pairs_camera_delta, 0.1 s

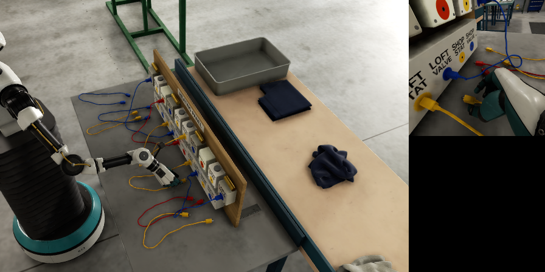R -125 210 1828, 52 31 79, 50 64 -58, 15, tips 15 26 124, 15 68 125, 6 44 74, -10 40 66, -22 39 60. Base. Camera 1506, 4 -69 -72

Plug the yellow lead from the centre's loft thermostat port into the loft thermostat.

position x=+5 y=+3 z=+3 rotation rx=+0.0 ry=+0.0 rz=+0.1 grip=-1 thumb thumb_x=+0 thumb_y=+0 thumb_z=+0 index index_x=+0 index_y=+0 index_z=+0 middle middle_x=+0 middle_y=+0 middle_z=+0 ring ring_x=+0 ring_y=+0 ring_z=+0 little little_x=+0 little_y=+0 little_z=+0 | base forward=+0 left=+0 turn_left=+0.0
